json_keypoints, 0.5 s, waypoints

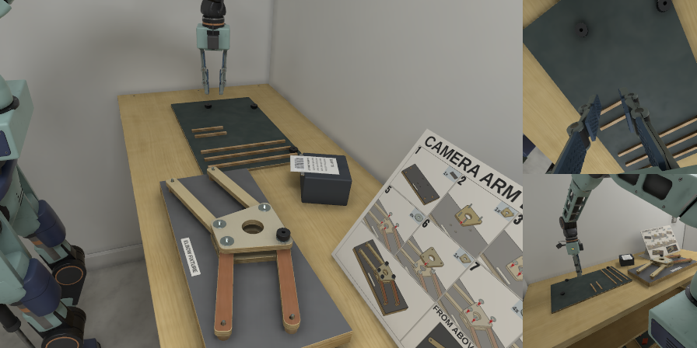R 592 226 130, -1 0 -100, 96 -28 -1, 32. Base. Camera 302 -897 541, 33 78 -53, 93 -36 5
{"arm": {"points": [593.1, 226.4, 249.8, 567.5, 233.5, 129.9, 617.3, 218.8, 129.6]}, "base": [0.0, 0.0, 0.000]}

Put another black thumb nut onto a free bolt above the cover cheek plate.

{"arm": {"points": [602.0, 339.1, 231.0, 575.4, 339.9, 111.2, 627.4, 339.1, 110.9]}, "base": [-0.1, 0.1, 0.000]}
